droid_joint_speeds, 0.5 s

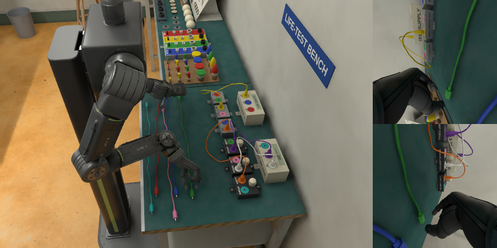R joints -33 10 -28 112 -66 -74 33, 255 -236 40, -5 -74 -67, 100 -7 1, 13, tips 12 21 105, 13 57 105, 6 36 62, -8 33 55, -18 33 50. L joints -38 19 -17 116 -57 -62 31, 263 314 39, 2 73 -68, -100 2 -1, 14, tips 13 -21 104, 13 -57 105, 5 -36 63, -8 -34 55, -18 -33 50. Torso joints 864. Base. Camera 157 -894 1050, 8 70 -71, 99 -12 0

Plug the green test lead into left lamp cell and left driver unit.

[0.01, 0.00, 0.00, -0.02, -0.01, 0.01, 0.01, 0.83, 0.000, 0.000, 0.000, 0.000, 0.000, 0.000, 0.000, 0.000, 0.000, 0.000, 0.000, 0.000, 0.000, 0.000, 0.000, 0.01, 0.00, 0.00, -0.01, 0.00, 0.00, 0.00, 0.83, 0.000, 0.000, 0.000, 0.000, 0.000, 0.000, 0.000, 0.000, 0.000, 0.000, 0.000, 0.000, 0.000, 0.000, 0.000, 0.000, 0.000, 0.000, 0.000]
